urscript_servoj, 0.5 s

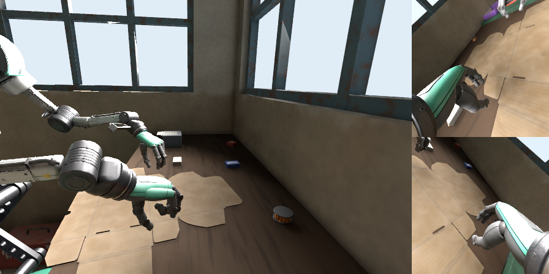R joints 48 27 -33 59 67 -49 -36, 661 -203 61, 15 12 -98, 79 58 19, 40, tips 15 19 124, 24 74 125, 6 74 125, -10 40 66, -22 39 60. L joints 30 25 -26 84 44 -53 -15, 589 147 46, 14 -9 -99, -83 53 -17, 40, tips 15 -19 124, 24 -74 125, 6 -74 125, -10 -40 66, -22 -39 60. Torso joints 306. Base. Camera 726 -611 360, 9 96 -25, 100 -8 2
servoj([0.8321, 0.4729, -0.5830, 1.0244, 1.1688, -0.8507, -0.6210]) # right
rq_move(150) # right
set_thumb([0.015, 0.019, 0.124]) # right
set_index([0.024, 0.074, 0.125]) # right
set_middle([0.006, 0.074, 0.125]) # right
set_ring([-0.010, 0.040, 0.066]) # right
set_little([-0.022, 0.039, 0.060]) # right
servoj([0.5174, 0.4399, -0.4486, 1.4731, 0.7613, -0.9262, -0.2568]) # left
rq_move(149) # left
set_thumb([0.015, -0.019, 0.124]) # left
set_index([0.024, -0.074, 0.125]) # left
set_middle([0.006, -0.074, 0.125]) # left
set_ring([-0.010, -0.040, 0.066]) # left
set_little([-0.022, -0.039, 0.060]) # left
set_torso([0.306])
set_base([0.000, 0.000, 0.0000])

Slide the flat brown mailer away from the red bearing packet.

servoj([0.8995, 0.3930, -0.5727, 0.8221, 1.1826, -0.7834, -0.7109]) # right
rq_move(149) # right
set_ring([-0.010, 0.040, 0.065]) # right
set_little([-0.021, 0.039, 0.060]) # right
servoj([0.5166, 0.4369, -0.4502, 1.4709, 0.7538, -0.9205, -0.2542]) # left
rq_move(148) # left
set_thumb([0.015, -0.020, 0.124]) # left
set_little([-0.021, -0.039, 0.060]) # left
set_base([0.000, 0.000, 0.0001])
